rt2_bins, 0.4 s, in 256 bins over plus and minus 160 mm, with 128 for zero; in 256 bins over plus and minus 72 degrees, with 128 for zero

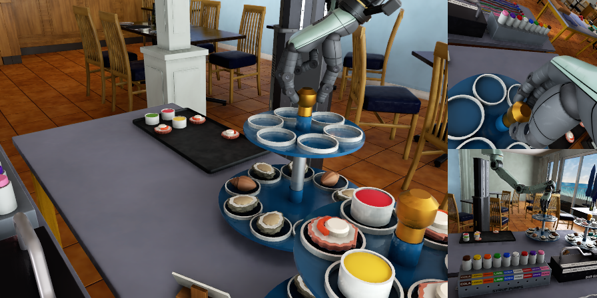R 724 -254 296, 1 0 -100, -27 -96 0, 30, tips 17 31 148, 31 80 150, 7 80 149, -13 51 67. Base. Camera 1436 -491 517, -90 9 -43, 10 100 1

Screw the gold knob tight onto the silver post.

0 128 128 128 128 128 111 222 130 129 128 128 128 128 128 128 128 128 129 128 128 128 128
